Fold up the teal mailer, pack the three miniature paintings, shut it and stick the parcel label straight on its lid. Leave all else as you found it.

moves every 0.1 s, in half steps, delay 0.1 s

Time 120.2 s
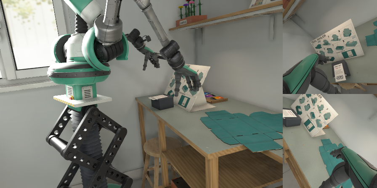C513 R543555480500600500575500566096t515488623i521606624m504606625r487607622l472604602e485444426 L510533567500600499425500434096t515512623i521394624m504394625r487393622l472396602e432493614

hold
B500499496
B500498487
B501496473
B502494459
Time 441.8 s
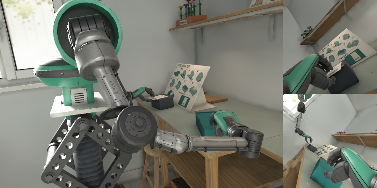C513 R560584432496564577497423564020t515529624i521564625m504565625r487565622l473567610e489547363 L506586582572562533444579474019t515471624i521437626m504436625r488436622l472433610e410508572

Lt500496500i500506500m500505500r500506500l500506500
Lt500496500i500507500m500505500r500506500l501506500
Lt500496500i500507500m500505500r500506500l501506500
Lt500496500m500505500r500506500l500506500
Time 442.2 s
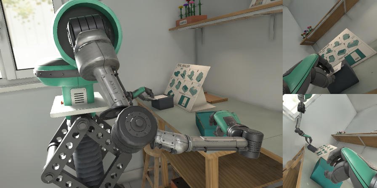C513 R560584432496564577497423564020t515529624i521564625m504565625r487565622l473567610e489547363 L506586582572562533444579474006t515466624i521445626m504443625r488444622l472442610e410508572

Lt499500500i500502499m500505500
Lt500497499i500505499m500500499r500506499l500506500
Lt501492498i500507498m500500499
Lt501487496i499508498m500501499
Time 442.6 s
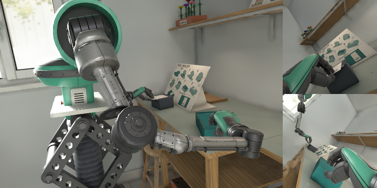C513 R560584432496564577497423564020t515529624i521564625m504565625r487565622l473567610e489547363 L506586582572561533444579474004t515466625i521448626m504446625r487450622l472449610e410508572

Lt501486495i499508497m500502499
Li499509497m500503499
Lt502488496r501504498
hold
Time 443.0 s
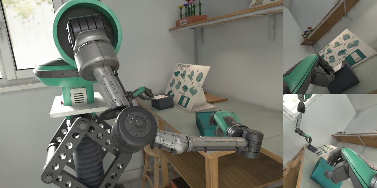C513 R560584432496564577497423564020t515529624i521564625m504565625r487565622l473567610e489547363 L506585582572561534444579475000t515463624i521448626m504447624r487450622l472451610e410508572

hold
L500494500
L498484500
L498476498
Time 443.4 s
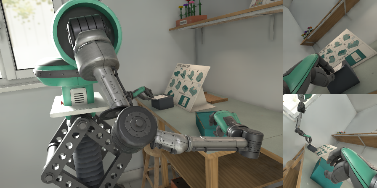C513 R560584432496564577497423564020t515529624i521564625m504565625r487565622l473567610e489547363 L506584582572561533444579475000t515462624i521449626m504448624r487451622l472451610e409506572

L495470497
L489462494
L485454493t501491497r500499500
L481450492
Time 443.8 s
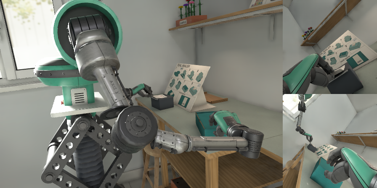C513 R560584433496564577497423564020t515529624i521564625m504565625r487565622l473567610e489547363 L505578581571562533444579474000t515461623i521451625m504448624r488454620l472451610e407500573

L477444491
L472440488
L468440485
L478460489
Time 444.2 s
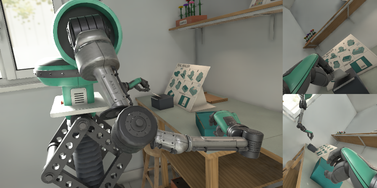C513 R560584433496564577497423564020t515529624i521564625m504565625r487565622l473567610e489547363 L500567579571562533444579474000t515461623i521451625m504448625r488452621l472451610e402488572

hold
Lm500503499
hold
hold
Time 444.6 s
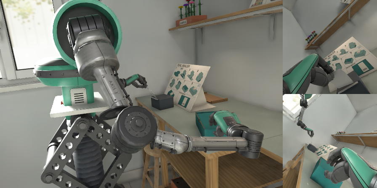C513 R560584432496564577497423564020t515529624i521564625m504565625r487565622l473567610e489547363 L498563578571562533444579474000t515461623i521451625m504448625r488452621l472451610e402486572

R506496499496500499500t500499500i500501500m500501500r500501500l500501500 L523498466500506500500
R512494501492502500500t500498500i500502500m500502500r500502500l500502500 L547496430500510500500
R518492502490504500500 L564496409500512500500
R518492502490504500500t500498500i500502500m500502500r500502500l500502500 L564498409500512500500
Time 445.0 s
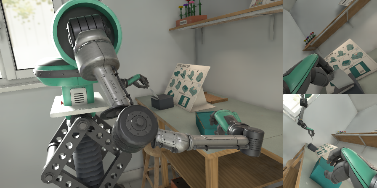C513 R561583433497567574498426567023t515528624i521565625m504566626r487566622l473568610e490546362 L504563570573562530443579477000t515461623i521451625m504448625r488452621l472451610e404491573

R518490502490504500500 L564498411500512500500
R516490503490504500500t500498500i500502500m500502500r500502500l500502500 L562498411500512500500
R516492501490506500500 L562496411500514500500
R516492501489506502500t500498500i500502500m500502500r500502500l500502500 L562498409498514500500i499506498m501503498e542562495
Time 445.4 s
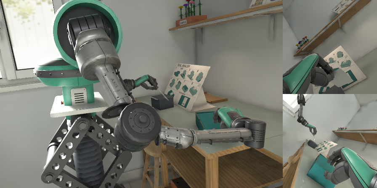C513 R565582433499572569499431572027t515526624i521567625m504568626r487568622l473570610e492545361 L517563552575561524441579482000t515461623i521451625m504448625r488452621l472451610e409504573

R518492502489504502500 L564496411500514500500e549560492
R518492504490504500500t500498500i500502500m500502500r500502500l500502500 L564496411500512500500
R518492502490504500500 L562498411500512500500
R516492501490504500500t500498500i500502500m500502500r500502500l500502500 L562496411500512500500
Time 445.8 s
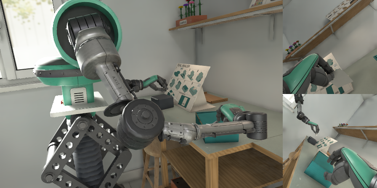C513 R569580433501577564502436577031t515524624i521570625m504570626r487570622l473572610e494543360 L530562533577562517440579487000t515461623i521451625m505448624r488452621l472451610e420517570

R516490501490504500500 L562498411500514500500
R518492504490504500500t500498500i500502500m500502500r500502500l500502500 L562498411500514500500e565552473
R518490504490504500500 L563496413500514500500e568546469
R518492502490506500500t500498500i500502500r500502500l500502500 L564496411500512500500e569544463
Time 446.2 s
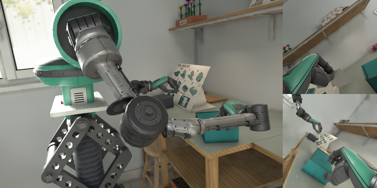C513 R571579433502581559504441581034t515523624i521571625m504572626r487572622l473574610e496542360 L541562518578561512439579492000t515461623i521451625m505448624r488452621l472451610e429526566

R516490501490504500500m500501500 L562496411498512500500e568542457
R516492501490504500500t501497500i500502500m500502500r500502500l500502500 L560496410498512500500e571536456
R518492502490504500500 L562498411500514500500e569530453
R518492504490504500500i500502500r500502500l500502500 L564498411500514500500e570526447
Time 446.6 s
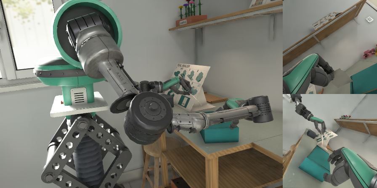C513 R576578433504585552507448585039t515520624i521574625m504574626r487575622l473576610e499539359 L555561497579561504439579497000t515461623i521451625m505448624r488452621l472451610e447536555

R518492504490504500500t500499500 L563498413500512500500e569520445
R516492501490506500500t500498500i500502500m500502499l499502500 L561496413500512500500e567516443
R516492501489506502500r500501500 L561496413500512500500e566510438
R516492501490504500500m500501500 L559496416500512500500e560506439
